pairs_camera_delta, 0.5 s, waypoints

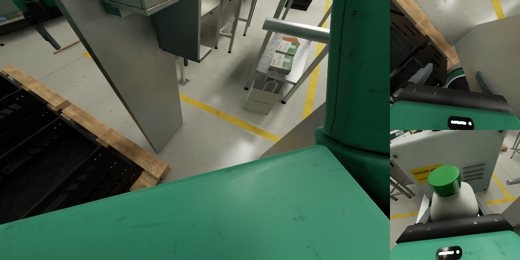R -132 -431 258, 44 -40 80, 86 44 -25, 85. L -433 -311 460, 9 54 84, 98 -20 2, 110. Camera 1111, 0 -53 -85

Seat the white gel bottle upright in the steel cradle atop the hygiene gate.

R: position x=+0 y=+4 z=+4 rotation rx=+0.1 ry=+0.1 rz=+0.0 grip=-10 | L: position x=+0 y=+0 z=-1
